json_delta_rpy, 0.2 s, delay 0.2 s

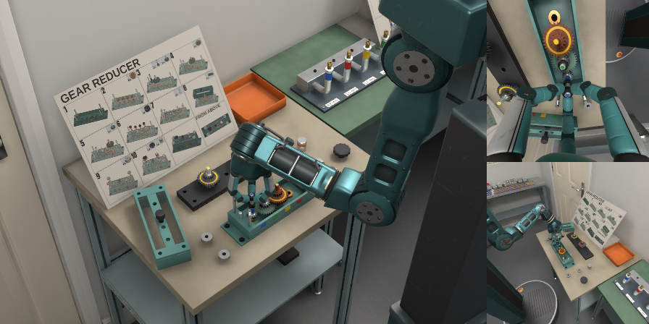R 384 114 97, 0 0 -100, -83 56 0, 12, tips 0 -15 150, 12 7 150, -12 7 150. Base. Camera -499 666 1243, 61 -36 -71, -52 -85 -1

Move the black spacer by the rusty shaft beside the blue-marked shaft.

{"arm": {"position": {"x": -0.1, "y": 0.0, "z": -4.9}, "grip": 0.00, "thumb": {"thumb_x": 0.0, "thumb_y": -4.8, "thumb_z": 2.9}, "index": {"index_x": 5.7, "index_y": 2.8, "index_z": 3.3}, "middle": {"middle_x": -5.6, "middle_y": 3.1, "middle_z": 3.1}}}
